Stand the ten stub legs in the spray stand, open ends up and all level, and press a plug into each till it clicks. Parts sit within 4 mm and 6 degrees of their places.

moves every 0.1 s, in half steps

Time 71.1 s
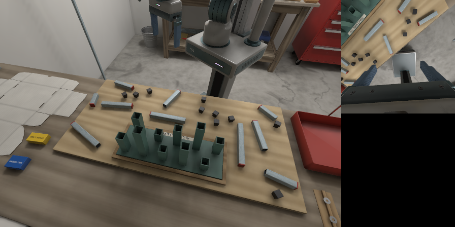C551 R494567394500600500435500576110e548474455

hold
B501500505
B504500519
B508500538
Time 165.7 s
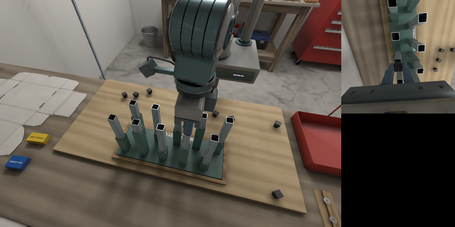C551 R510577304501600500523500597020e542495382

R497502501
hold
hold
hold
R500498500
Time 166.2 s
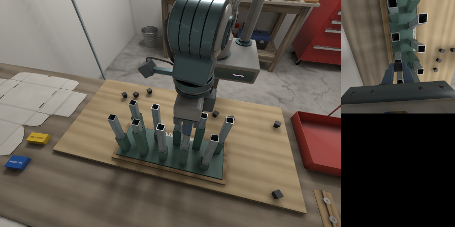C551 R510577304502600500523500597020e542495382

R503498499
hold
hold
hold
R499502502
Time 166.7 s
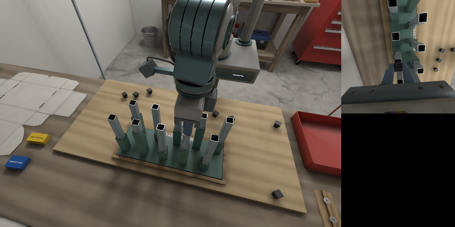C551 R510577304502600500523500597020e542495382

R499506502499500502500
R499516502
R499524502
R500532500
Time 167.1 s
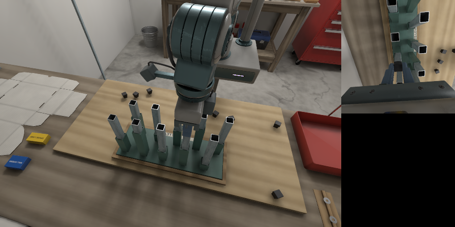C551 R510579304501600499523501597020e543495382

R500534500
R502528501
R502518501
R500510500
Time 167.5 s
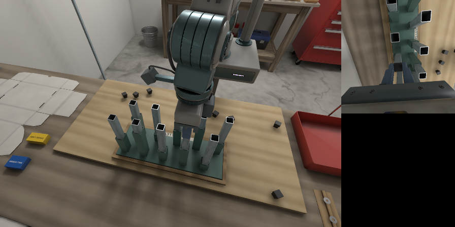C551 R510582304500600499523501597020e542496381

R500502500
R502500501
R502498501
hold
hold
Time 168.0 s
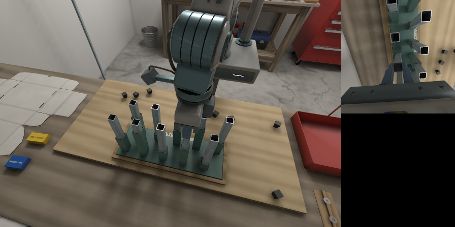C551 R510582304500600499523501597020e543496382

R500498500501500498516
hold
hold
hold
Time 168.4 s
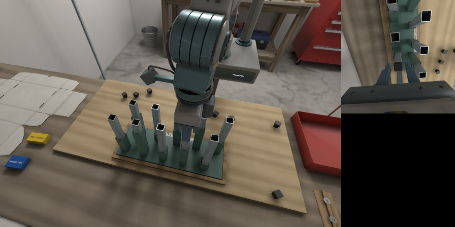C551 R510581304501600499523500597036e542496381

R500498500
R499494502
R502480501500498500500
R510460498500492500500
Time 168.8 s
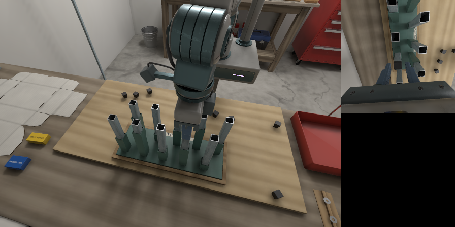C551 R510579304501600500522500598036e542495382

R529444488499476502500
R555438478500454500500
R578456470500434500500
R586490465500424500500
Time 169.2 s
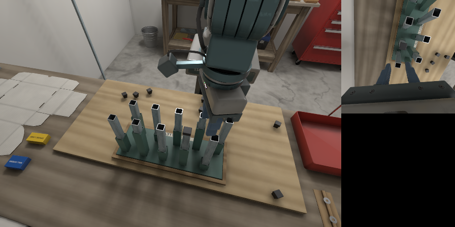C551 R523568299501600499485501599036e545494383

R592530463502420501500
R592566463502420501500
R594590462500420500500
R594598463498418499500
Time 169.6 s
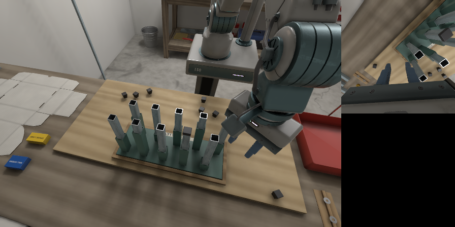C551 R542583292500600500433500574036e549499377

R594598463500418500500
R592600463500420500500
R594600463500420500500
R591600464500418500500
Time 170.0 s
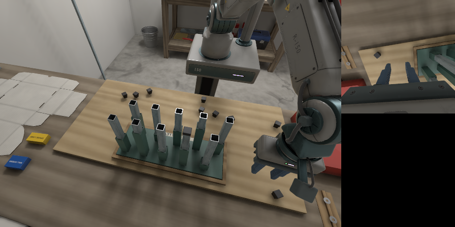C551 R562604284500600501403500524036e554511367

R589594464499422497500
R583588468499428497500
R565568475498444499500
R539542486500466500500
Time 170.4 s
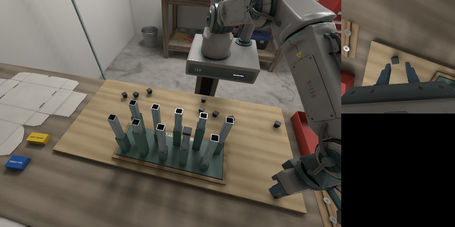C551 R577620278500600501403500477036e560526358

R514518493500484500500
R503506497
hold
hold
hold
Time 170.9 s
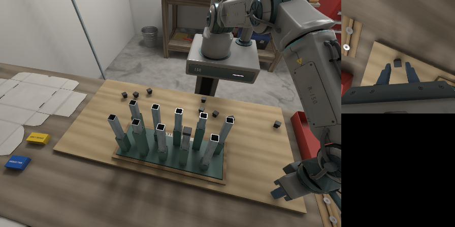C551 R579622278500600501404501473036e560529357

R502516501498498499500
R504532502
R504530502500498500500
R502514501500498500464
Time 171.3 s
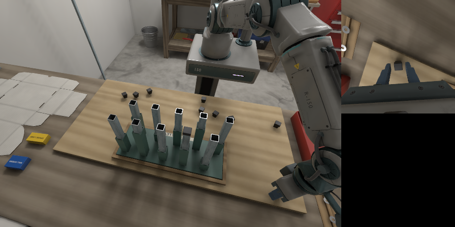C551 R579626278501600500404501472036e561531356

hold
hold
hold
R498498499
R492492503500502500500
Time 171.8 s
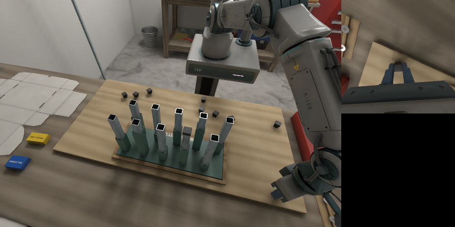C551 R579626278501600500404501471020e561531356

R484480506500506500500
R464452518500512500500
R443424526500516500500
R426402532500520500500
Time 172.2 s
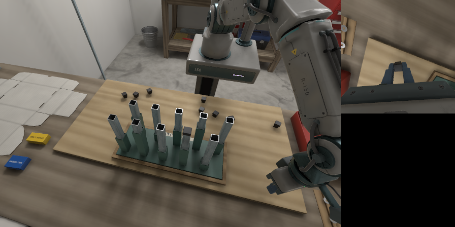C551 R572617281501600500402500478020e557522360

R418396535502524501500
R415394536502524501500
R417392537502524501500
R419392538500524500500
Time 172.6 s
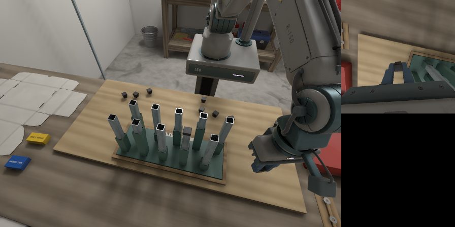C551 R555595288500600500400500496020e549506371

R420394536501524498500
R417400537503522499500
R418412535502522501500
R425456534500522500500
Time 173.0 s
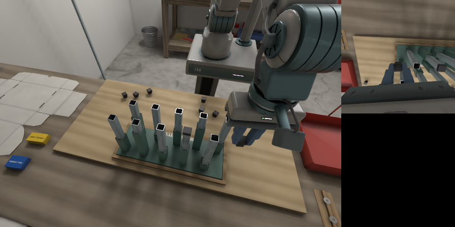C551 R537574296501600500401501512020e543496381

R434498529500520500500
R453522519502514501500
R474524511
R491514505500502500500
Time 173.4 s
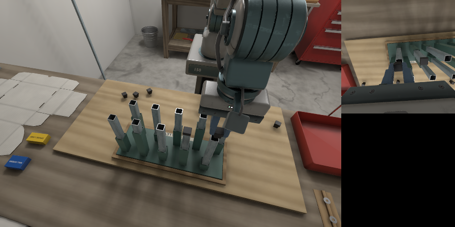C551 R527575300501600501403501522020e540495384

hold
hold
hold
R501504498
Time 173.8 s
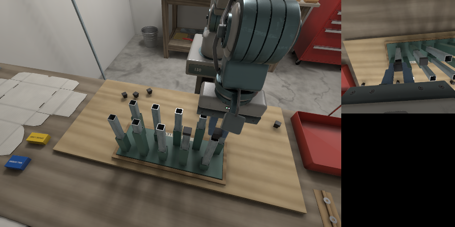C551 R527576300501600500403501523020e540494384

R499508497499500502500
R499516497
R500524500
R498532499
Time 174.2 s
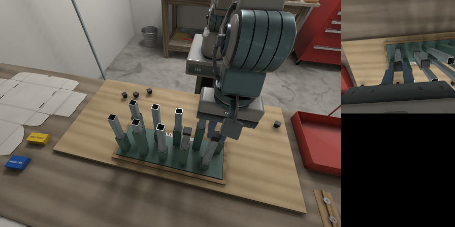C551 R527580300500600500403500523020e540495383

R498534499
R500528500
hold
R498512499
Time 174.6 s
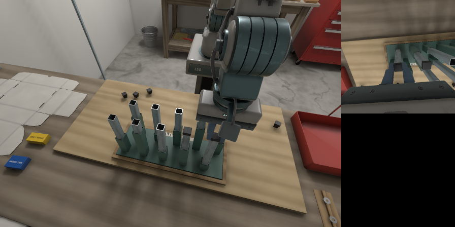C551 R527581300500600500403500523020e540496382

R500502500
R500500500
hold
hold
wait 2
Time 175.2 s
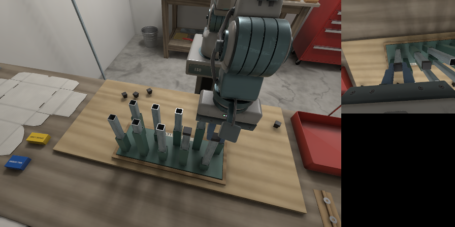C551 R527581300500600500403500523020e540496382

hold
hold
R498500499500500500516
hold
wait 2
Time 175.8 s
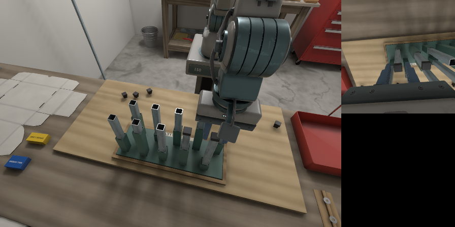C551 R526581300500600500403500523036e540496382

R500494500
R500486500
R503472503
R505456509500498500500
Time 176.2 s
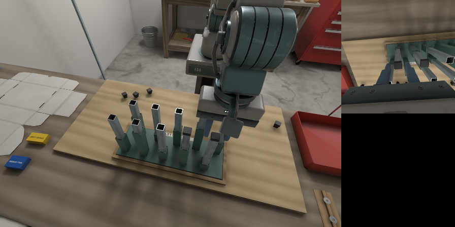C551 R527577300500600500403500523036e540495383

R515454521500494500500
R527472539500490500500
R538488553500488500500
R543496562500488500500
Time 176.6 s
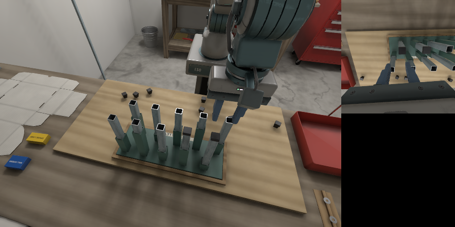C551 R533572309500600500401500516036e543488391

R546506565502486501500
R547518568502484501500
R548544566501484498500
R546574565501486498500
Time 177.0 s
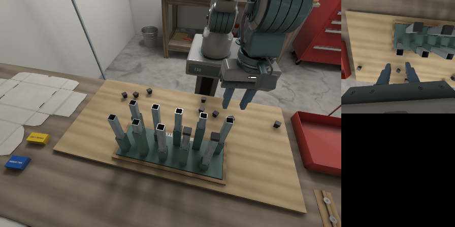C551 R541576321500600500400500506036e547482401

R546598567500486500500
R548608566500486500500
R547610568500486500500
R546612567500486500500
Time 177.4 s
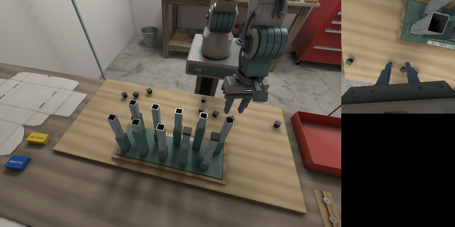C551 R552601337500600500400500495036e549482401

R545608564500486500500
R542600559500486500500
R533578546500490500500
R521548528501494498500
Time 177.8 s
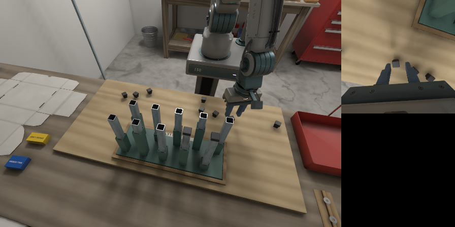C551 R560620348500600500401500486036e552486394

R510522513
R503506503500498500500
R499500502
hold
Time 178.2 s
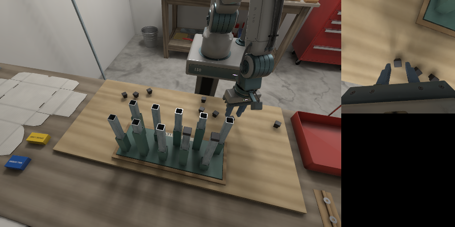C551 R561622349500600500401500485036e552487392

hold
R501518498
R503534499
R501530498502498501500
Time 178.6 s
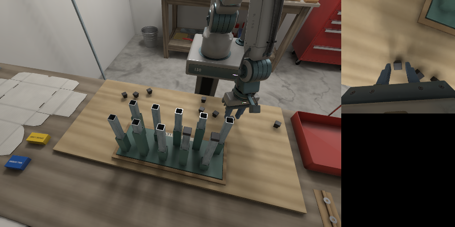C551 R561625349500600500401500485036e553489389

R501512498500498500464
R500502500500500500500
hold
R500500500
R500498500
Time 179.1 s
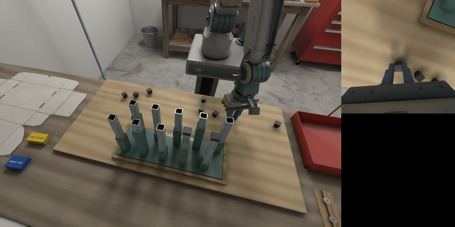C551 R561627349500600501401500485020e553490388

R495492496
R489480491500504500500
R473452478500508500500
R456424466500512500500
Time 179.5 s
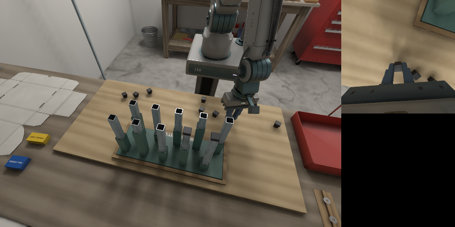C551 R558622347500600501401500487020e551488391

R444404459500516500500
R439398455500518500500
R438394450500518500500
R438394450500518500500
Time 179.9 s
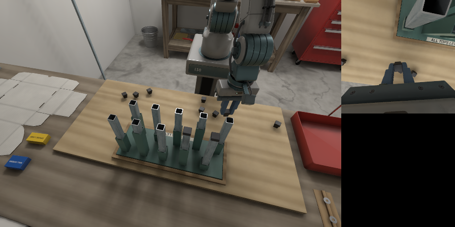C551 R548604339500600500400500498020e547482401

R438394452500518500500
R438394452500518500500
R438400450500518500500
R438414450500518500500
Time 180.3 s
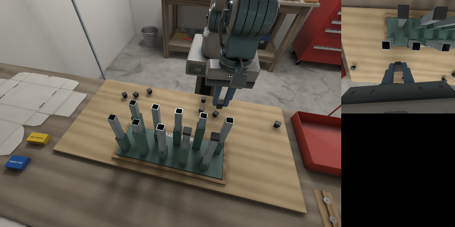C551 R533579327501600500401500513020e545481404

R441456454500516500500
R447500460500514500500
R464524472500510500500
R481524483500506500500
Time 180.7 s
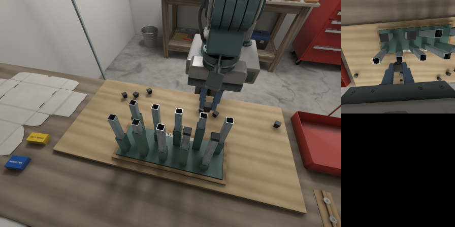C551 R523575318501600501403501523020e541484398

R493514495
hold
hold
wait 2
R500502500499500502500
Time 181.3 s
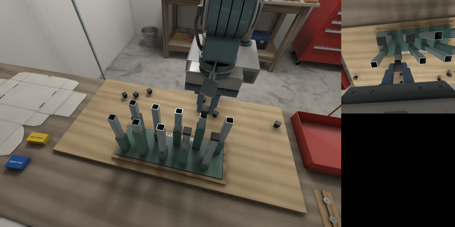C551 R522577318501600500403501524020e540485397

R500506500
R500516500
R500524500
R500532500e489508491
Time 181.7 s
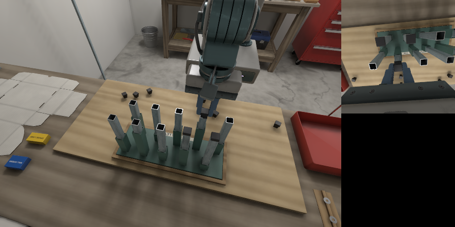C551 R522579318500600500403500524020e540486396

R500534500
R500528500
R500520500
R500510500
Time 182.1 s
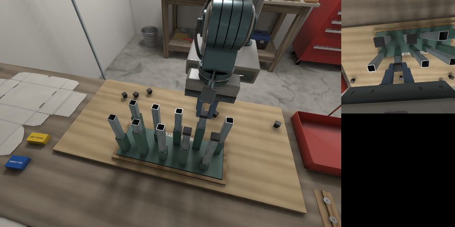C551 R522581318500600500403500523020e539486395

R500502500
R500500500
hold
hold
R500500500500502500516
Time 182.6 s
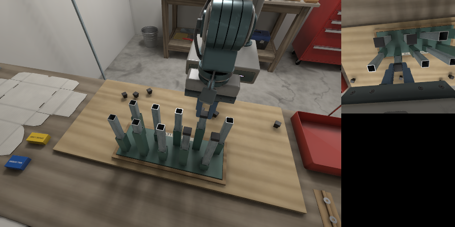C551 R522581318500600500403500524020e539486396

R500498500
hold
hold
R500494500
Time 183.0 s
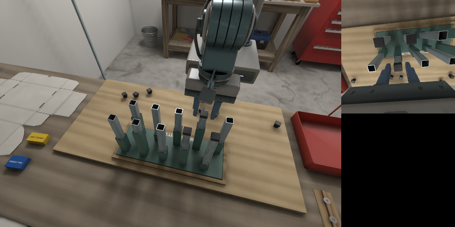C551 R522581318500600500403500524036e539486396

R500486500
R503470503
R505452509500502500500
R515462521500508500500
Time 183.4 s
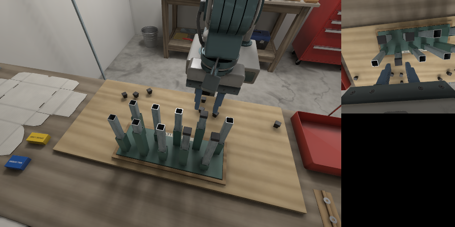C551 R523574319500600500403500526036e540484398

R526496541500516500500
R537542557500524500500
R544578566500528500500
R546600571501528498500
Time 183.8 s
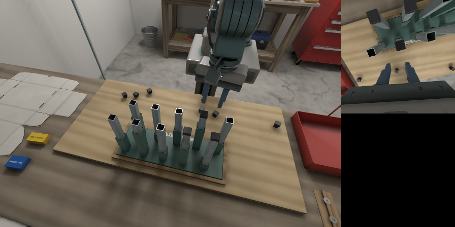C551 R531585331500600500409500542036e544481405

R545608573501528498500
R545610573500528500500
R548610572500528500500
R545604569500528500500
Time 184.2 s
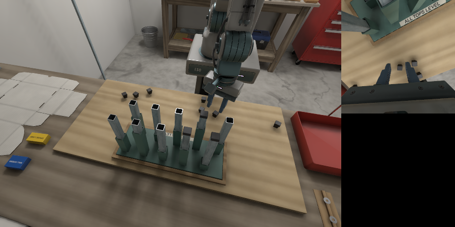C551 R540608346500600500420500560036e547481403

R540596565500526500500
R531574550500520500500
R520546530500512500500
R509520515500506500500
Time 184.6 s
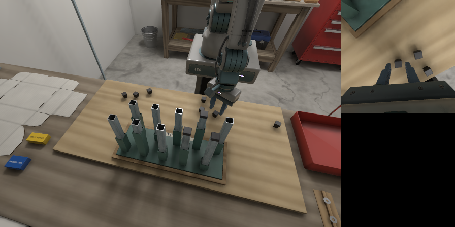C551 R546621355500600500428500569036e549484396

hold
hold
hold
hold
R501520498500496500500
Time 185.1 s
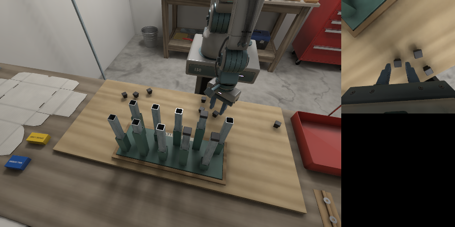C551 R546622356500600500428500570036e549485396

R501536498501494498500
R501530498
R500512500500498500464
hold
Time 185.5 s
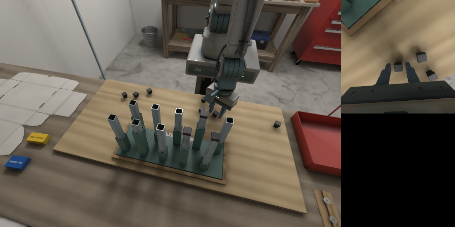C551 R546627356501600500426500568031e548488391

hold
hold
R498500499
R495492496
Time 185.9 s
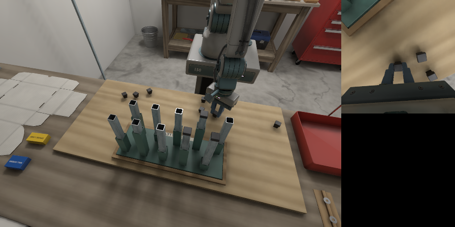C551 R546627356501600500426500567020e548488391

R487480490500496500500
R471452477500490500500
R455426464500484500500
R441404454500480500500
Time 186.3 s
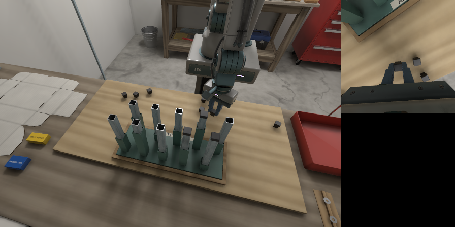C551 R540618351501600500422500562020e546484397

R437396449500478500500
R434392446500478500500
R436394447500478500500
R436394447500478500500
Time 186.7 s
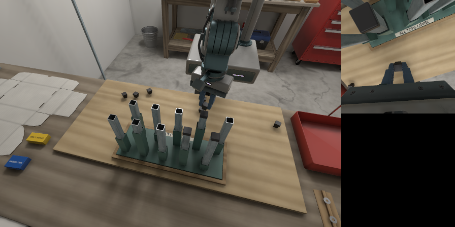C551 R527595340501600500413501549020e542480406

R434394446500478500500
R433400448500476500500
R435414449500476500500
R440456451500480500500
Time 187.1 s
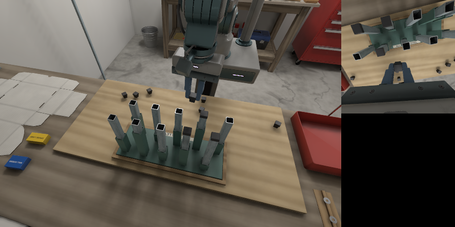C551 R513574329501600500406501533020e538481405

R447500456500482500500
R463524469500488500500
R479524483499492502500
R494514493
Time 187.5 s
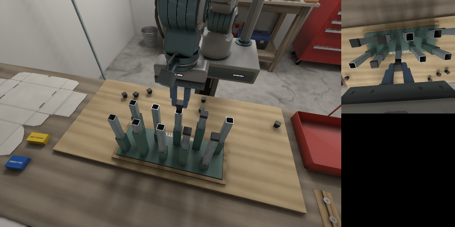C551 R505576322501600500403501524020e533486399

hold
R500502500
hold
hold
R500502500
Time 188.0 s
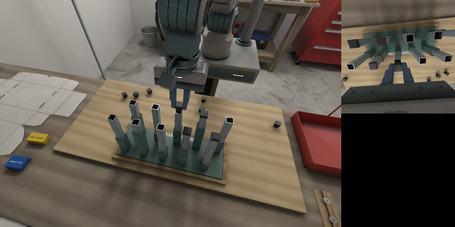C551 R505577322500600500403500524020e533486398

R500506500
R499516502
R499524502
R500532500
